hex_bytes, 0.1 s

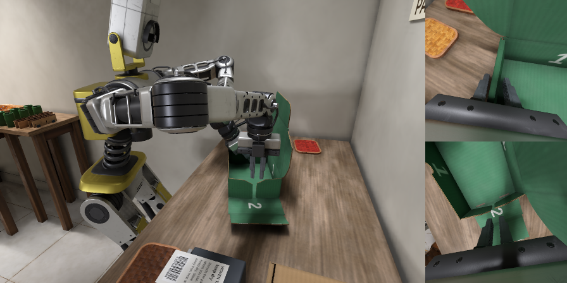R 119 358 607, 0 100 3, 98 1 -21, 14. L 141 430 870, 60 79 13, -5 20 -98, 30. Base. Camera 465, -1 38 92, 100 3 0

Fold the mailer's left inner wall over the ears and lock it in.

71B861829849843A27DEF7EF8078077AF7BE7C8BA0800800800
